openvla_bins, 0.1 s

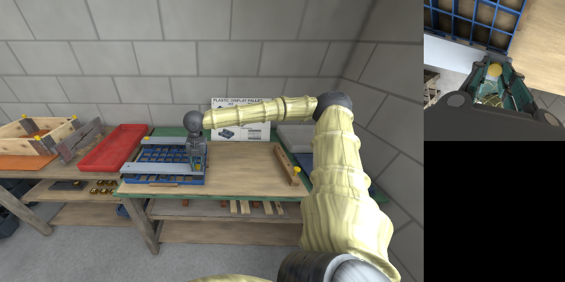R -68 114 719, 0 82 57, 100 2 -3, 27. Base. Head -31 35. Camera 626, 0 -82 -57

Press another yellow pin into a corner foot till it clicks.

128 128 128 128 128 128 40 128 128 128 128 128
